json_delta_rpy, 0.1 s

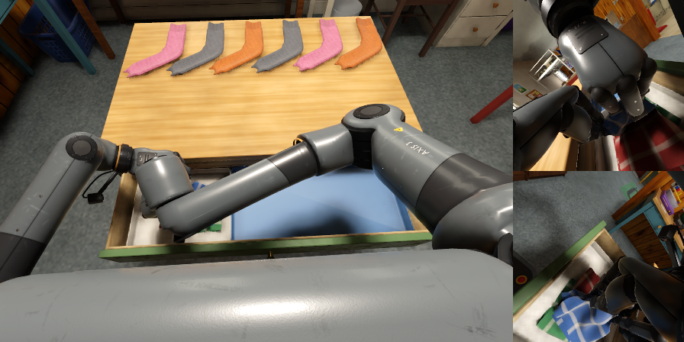R 306 177 97, 20 -29 -93, 1 95 -30, 0, tips 16 36 125, 24 50 125, 6 51 125, -14 43 56. L 383 172 96, 7 -30 -95, 1 95 -30, 0, tips 16 -36 124, 24 -50 125, 6 -48 125, -14 -43 56. Base. Head -3 63. Camera 113 -3 661, 45 -3 -89, -6 -100 0

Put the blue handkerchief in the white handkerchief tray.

{"right": {"position": {"x": -0.1, "y": 2.7, "z": -2.4}}, "left": {"position": {"x": -0.1, "y": 2.5, "z": -1.4}}}
